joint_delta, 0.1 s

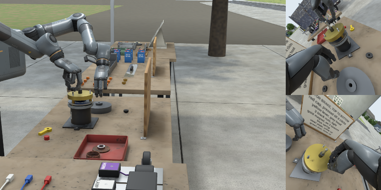R joints 119 62 -114 128 65 -52 94, 547 -42 184, 1 2 -100, 99 11 1, 15, tips 18 28 124, 25 60 126, 6 60 124, -14 43 56. L joints 94 81 -99 116 113 -35 -21, 554 162 109, 0 0 -100, -47 89 0, 33, tips 17 -22 123, 26 -72 124, 6 -71 125, -13 -40 67. Torso joints 543. Base. Camera 1490 -1343 591, -40 87 -27, 91 42 1

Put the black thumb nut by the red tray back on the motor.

R490497497500485502509485t503523493i499486495m500491496r500500500 Lt500500500i500499500m500500500r500500500 B500500500
